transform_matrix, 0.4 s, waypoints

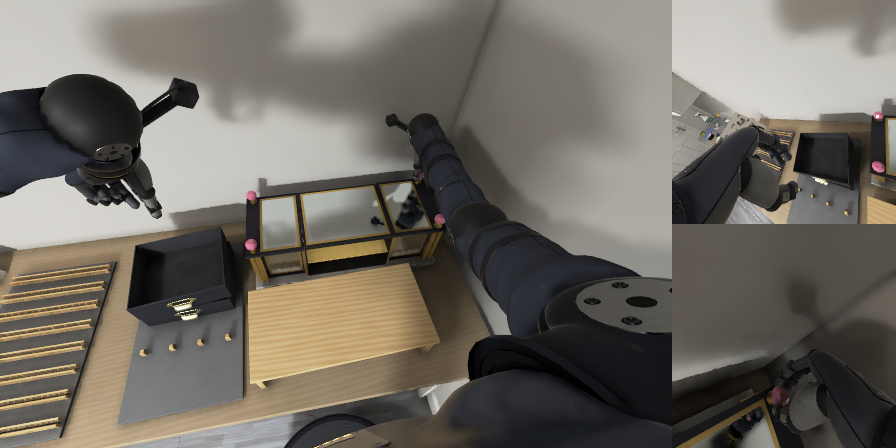R 626 -552 202, -3 9 -100, 36 -93 -10, 20, tips 12 28 124, 24 63 125, 6 63 125, -10 42 56, -22 42 51. L 530 101 475, 0 0 -100, -87 -50 0, 29, tips 15 -25 124, 24 -68 125, 7 -69 125, -10 -40 66, -21 -39 60. Base. Head -25 52. Camera 118 -32 828, 56 -26 -79, -43 -90 0
right matrix: 0.934 0.355 -0.035 0.626 0.357 -0.929 0.093 -0.552 0.001 -0.099 -0.995 0.202; gripper: 0.020; thumb: 0.012 0.028 0.124; index: 0.024 0.063 0.125; middle: 0.006 0.063 0.125; ring: -0.010 0.042 0.056; little: -0.022 0.042 0.051
left matrix: 0.501 -0.865 -0.004 0.530 -0.865 -0.501 0.005 0.101 -0.006 0.001 -1.000 0.475; gripper: 0.029; thumb: 0.015 -0.025 0.124; index: 0.024 -0.068 0.125; middle: 0.007 -0.069 0.125; ring: -0.010 -0.040 0.066; little: -0.021 -0.039 0.060
base: 0.000 0.000 0.000
head: -0.442 0.907

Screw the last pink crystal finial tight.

right matrix: 0.851 0.523 -0.056 0.627 0.526 -0.846 0.087 -0.552 -0.002 -0.103 -0.995 0.202; gripper: 0.027; thumb: 0.011 0.024 0.124; index: 0.024 0.067 0.125; middle: 0.006 0.068 0.125; ring: -0.009 0.041 0.056; little: -0.021 0.041 0.052
left index: 0.023 -0.068 0.125; middle: 0.006 -0.068 0.125; ring: -0.010 -0.040 0.065
